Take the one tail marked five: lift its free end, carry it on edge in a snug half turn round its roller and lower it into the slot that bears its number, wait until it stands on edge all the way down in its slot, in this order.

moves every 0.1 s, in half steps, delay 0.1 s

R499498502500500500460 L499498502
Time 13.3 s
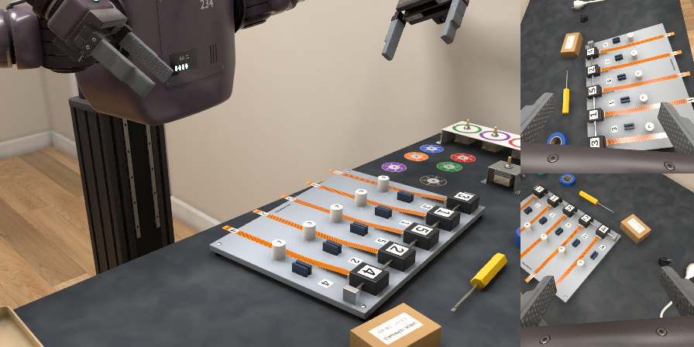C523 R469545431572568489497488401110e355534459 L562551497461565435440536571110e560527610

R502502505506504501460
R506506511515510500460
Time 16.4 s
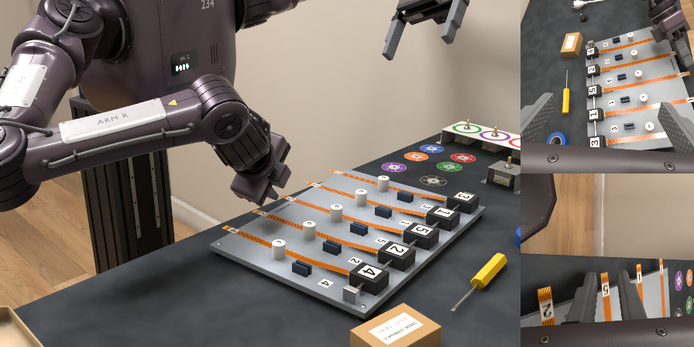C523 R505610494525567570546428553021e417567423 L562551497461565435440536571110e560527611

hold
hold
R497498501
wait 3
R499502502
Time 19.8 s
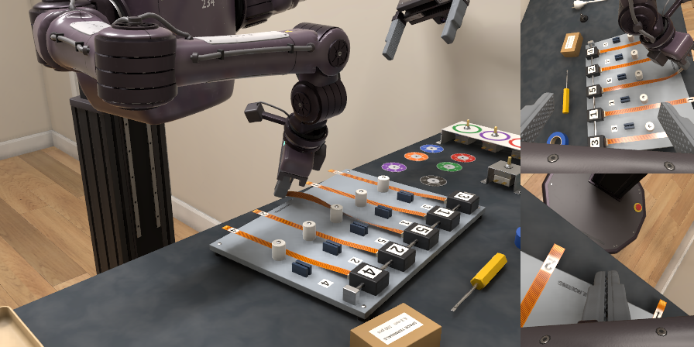C523 R506612492471590534509467594001e462539429 L562551497461565435440536571110e560527611

R496496480472442498500e561396578
R496498480476442496500e547400585
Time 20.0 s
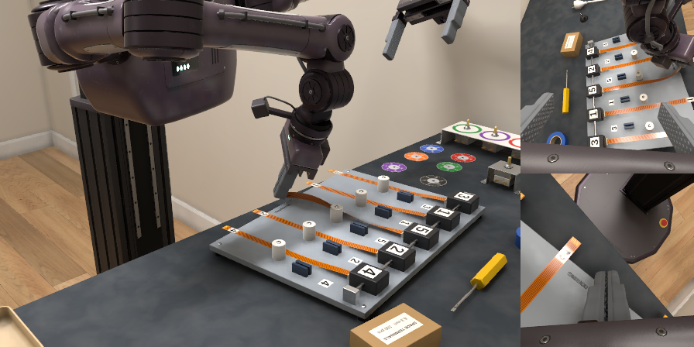C523 R506612490465592517488478597001e470527437 L562551497461565435440536571110e560527611

R496500479476442494500e531406587
R497500477479442493500e522426578
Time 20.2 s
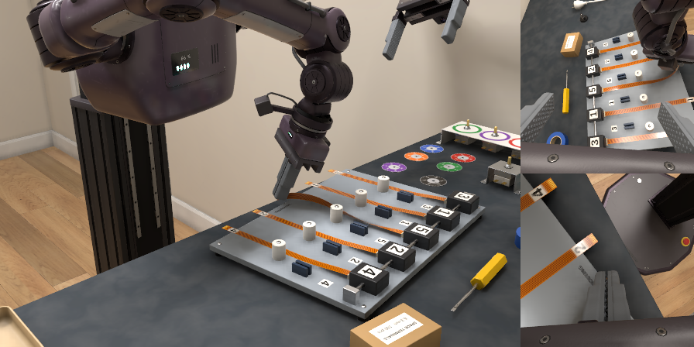C523 R506612487465594500466487593001e475516446 L562551497461565435440536571110e560527611

R499498478484442493500e512452556
R500500480490444493500e505470537
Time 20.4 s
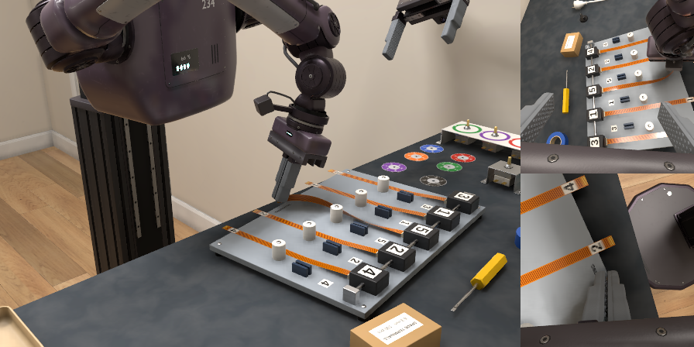C523 R506612485469594486446495584001e477507454 L562551497461565435440536571110e560527611

R500500485494458495500
R501498492497474497500
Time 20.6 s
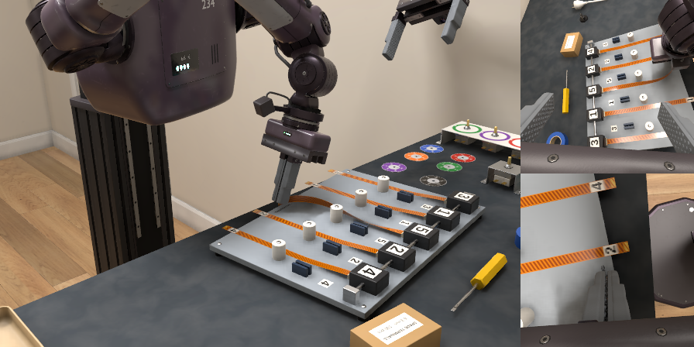C523 R506612483474594477430499572001e477503458 L562551497461565435440536571110e560527610

R500498496501488498500
R498500499
